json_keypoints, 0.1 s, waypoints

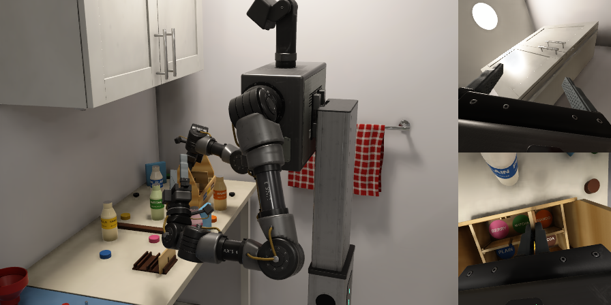R 598 -442 115, 34 -15 -93, 14 -97 21, 5. L 303 239 380, 26 -59 77, 56 -55 -62, 110. Base. Camera -328 1492 824, 34 -90 -28, -94 -35 -1
{"right": {"points": [557.2, -424.3, 226.3, 595.9, -430.3, 112.2, 599.5, -454.4, 117.4]}, "left": {"points": [271.0, 309.2, 287.8, 339.2, 203.0, 339.7, 265.9, 274.6, 419.7]}, "base": [0.0, 0.0, 0.000]}

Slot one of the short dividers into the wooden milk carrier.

{"right": {"points": [561.8, -456.8, 224.2, 597.7, -442.4, 110.1, 600.7, -462.7, 110.3]}, "left": {"points": [271.8, 307.9, 287.8, 340.1, 201.6, 339.5, 267.2, 273.3, 419.8]}, "base": [0.3, 0.0, -0.001]}
